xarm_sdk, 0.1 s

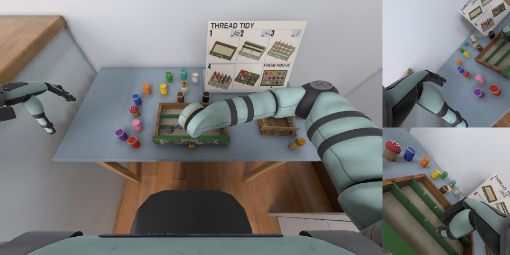R 442 1 68, 8 -2 -100, 100 3 8, 13, tips 13 26 105, 18 52 106, 3 53 106. L 339 323 258, 0 0 -100, -100 0 0, 81, tips 13 10 103, 18 -89 104, 3 -89 105. Base. Head 0 52. Camera 131 2 532, 52 0 -86, 0 -100 0
right.set_servo_cartesian([442.2, 0.9, 68.4, 175.5, 1.0, 91.5])
right.set_gripper_position(142)
right.move_thumb(12.7, 26.4, 104.7)
right.move_index(18.0, 52.5, 105.8)
right.move_middle(3.5, 52.5, 105.5)
left.set_servo_cartesian([338.7, 322.6, 258.1, 179.9, -0.1, -90.0])
left.set_gripper_position(850)
left.move_thumb(12.7, 10.3, 103.3)
left.move_index(17.8, -89.0, 104.3)
left.move_middle(3.4, -89.5, 105.3)
base.move(0.0, 0.0, 0.0)
head.move(-0.1, 51.6)

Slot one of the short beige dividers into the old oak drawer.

right.set_servo_cartesian([453.0, -27.4, 90.1, 175.6, 1.1, 91.2])
right.set_gripper_position(147)
right.move_thumb(12.8, 26.1, 104.7)
right.move_index(18.0, 53.2, 105.8)
right.move_middle(3.5, 52.8, 105.5)
left.set_servo_cartesian([338.7, 322.7, 258.0, 179.9, -0.2, -90.0])
